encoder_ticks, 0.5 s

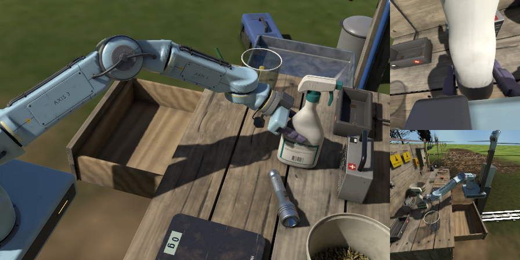R joints -59 67 -35 59 -57 26 91, 716 477 969, 90 2 -43, 1 -100 -1, 55. Torso joints 524. Base. Camera 682 -504 1756, -19 73 -66, 96 29 4
1375,2809,1647,2716,1402,2343,3087,55,524,0,0,2048

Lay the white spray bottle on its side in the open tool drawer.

1361,2726,1663,2752,1407,2376,3015,46,524,0,0,2048
